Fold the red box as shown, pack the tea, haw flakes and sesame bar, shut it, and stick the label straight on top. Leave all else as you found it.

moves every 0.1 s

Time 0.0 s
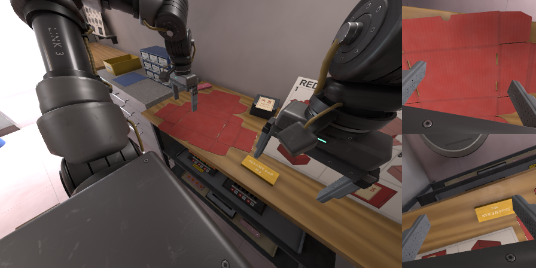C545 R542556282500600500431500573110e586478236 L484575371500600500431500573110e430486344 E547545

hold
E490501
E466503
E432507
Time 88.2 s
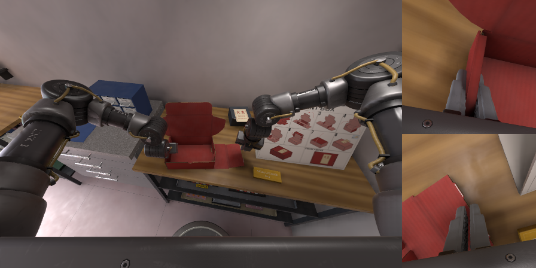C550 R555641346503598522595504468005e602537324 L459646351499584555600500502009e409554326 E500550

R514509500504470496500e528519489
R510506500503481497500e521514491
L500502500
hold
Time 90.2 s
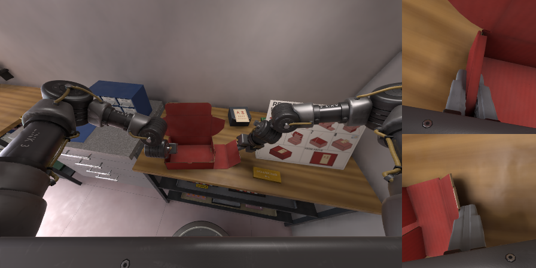C550 R547642348471592527595530502000e620548315 L459647351499584555600500502009e409555326 E500550

R474492502500500518500
R484505501500500512500
R492516501
R495523501
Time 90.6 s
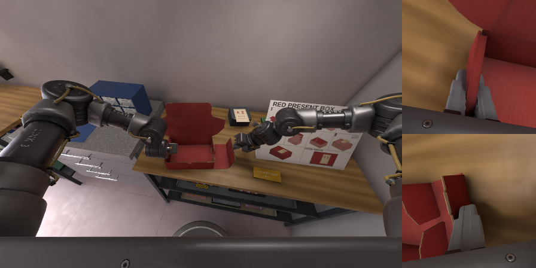C550 R541642349456586527589545502000e623553312 L459647351499584555600500502009e409555326 E500550

R495521500501500500500
R495506500504502499500
R494489500507503498500
R490478501508504496500
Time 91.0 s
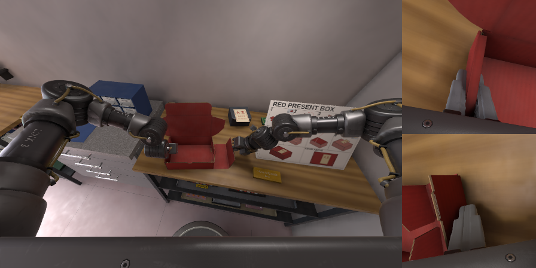C550 R539645349457585532590544502000e622557312 L459647351499584555600500502009e409555326 E500550

R486474502509504493500e482480516
R479471505511504491500e465472525
R474468508512504489526e448465531
R469467510512504487500e431463533
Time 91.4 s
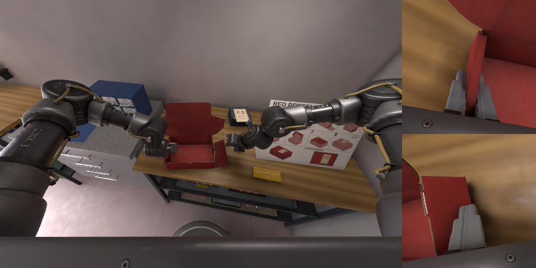C550 R532634350469584545594534502000e611546320 L459646351498584555600500503009e409554327 E500550

R468472510512504487540e422465529
R469482508509503491533
R472492504504501495540
R475501502501501498527
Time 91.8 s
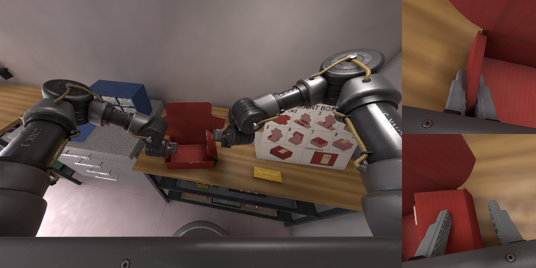C550 R522626352480581555597522502051e586537329 L460646351499584555600500503009e410554327 E500550

R477507500500500499534
R483510500500500500500
R491510500500500502500
R497512500500500504500
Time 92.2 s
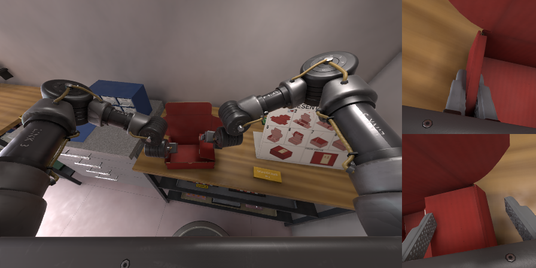C550 R514629352481581555598522502092e578539330 L460646351499584555600500502009e410554326 E500550

R499513500500500504493
R498513500500500503500
R496513501500500502500
R496512502500500500493
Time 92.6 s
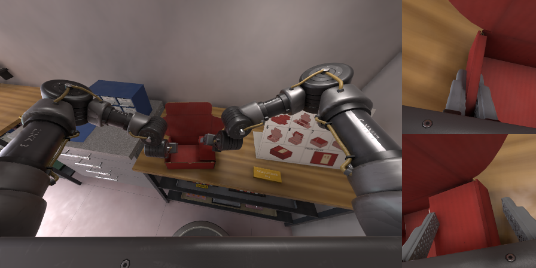C550 R512634352477580555596527502085e580546330 L459646351499584555600500502009e409554326 E500550

R499511502500500497500
R499510502500500493493e478499503
R498511501500500491500e470497503
R498511501500500490493
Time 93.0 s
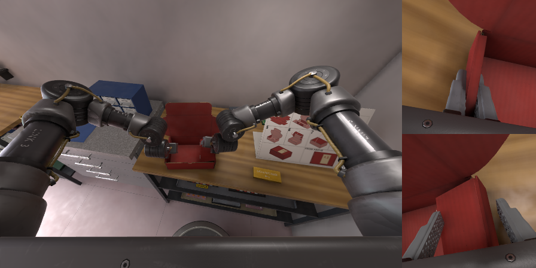C550 R511639353482581555598520502071e574547331 L459647351499584555600500502009e409555326 E500550

R500512500500500489500
R504511500500500487493
R507511500500500486500
R512515500500500485493
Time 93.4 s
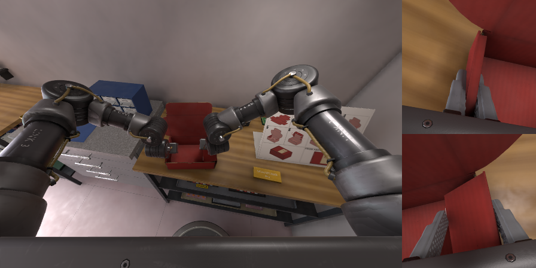C550 R511641353494582556600506502059e562547332 L460647351499584555600500502009e410555327 E500550

R515518500499500487500
R511510501500500493493
R505503500500501498500
R504501501500500501493
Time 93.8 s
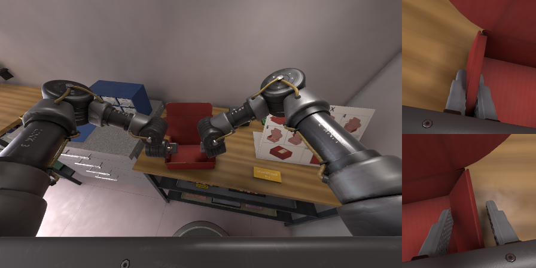C550 R515645353503583556600495502045e557549331 L460647351499584555600500502009e410554327 E500550

R504500501500500504500
R504499501501500503493
hold
R502499501501500500493
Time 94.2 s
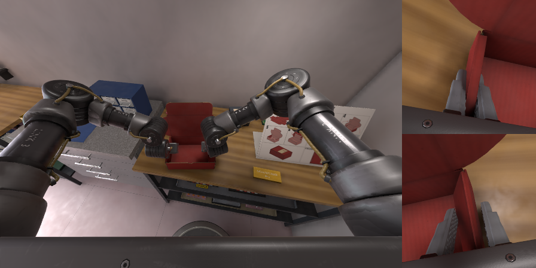C550 R515645352500583555600499502033e560549331 L460647351499584555600500501009e409554326 E500550

R502500501
R503500501501500499493
hold
R503500501501500499493
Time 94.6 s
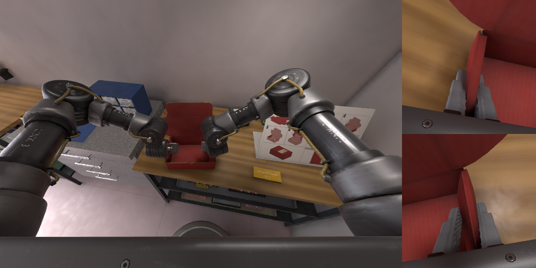C550 R515645352500583555600499502022e560549331 L460647351500583555600500501009e410555326 E500550

hold
R502500501501500499493
hold
R501500501501500499494
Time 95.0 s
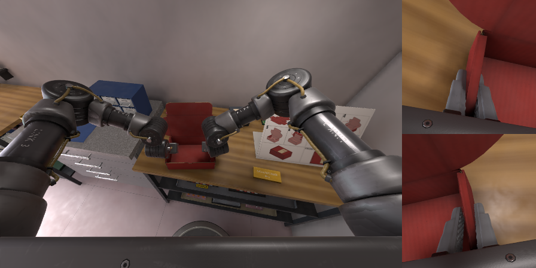C550 R515645353500583555600499502016e561549331 L460647351499584555600500502009e409555326 E500550

hold
R501500500501500499494
hold
hold
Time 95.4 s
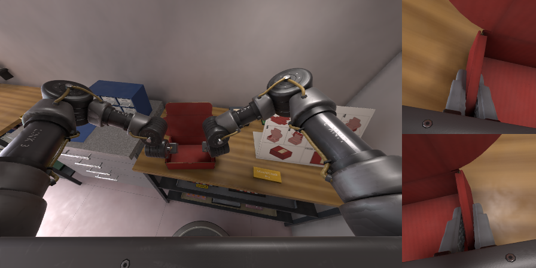C550 R516645353499583556600499502012e561549331 L460647351500584555600499502009e409555326 E500550

hold
R499500501500500499496
hold
R499500500500501499496
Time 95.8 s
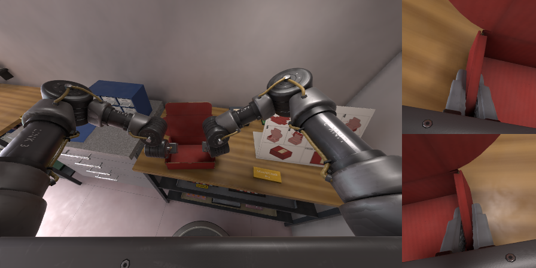C550 R516645353499583556600499503010e561549331 L460647351499584555600499502009e409555326 E500550

R500501500500501499504
R500501500500501499504
hold
hold
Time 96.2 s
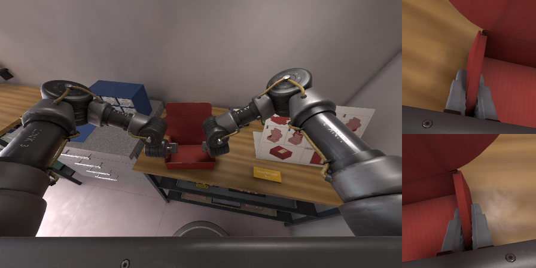C550 R516645353500583556600499502009e561549331 L460647351499584555600500502009e409555326 E500550

hold
hold
hold
R499500501
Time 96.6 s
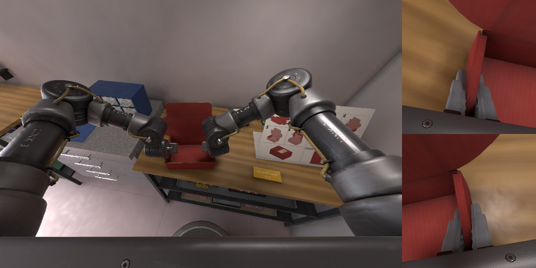C550 R516645353500583556600499502009e561549331 L460647351499584555600500502009e409555326 E500550

hold
R499500501500500499520
hold
hold
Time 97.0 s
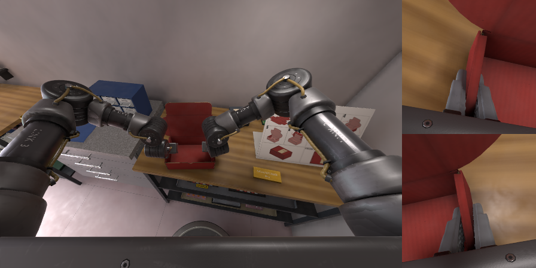C550 R515645353500583556600499503020e561549331 L460647351499584555600500502009e409555326 E500550

hold
R501501500500500498500
R499503500500500493500
R497504500500500488500
